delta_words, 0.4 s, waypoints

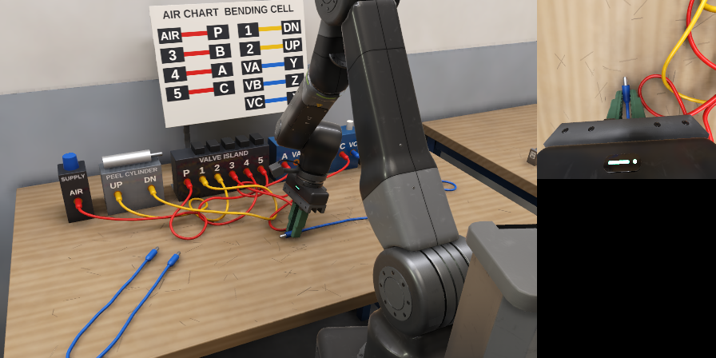R 68 625 910, -23 97 -12, -45 0 89, 13. Base. Camera 642, 1 48 88, 100 -2 0

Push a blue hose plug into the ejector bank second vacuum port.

R up 8 tipaway 0 close 12 B500500500
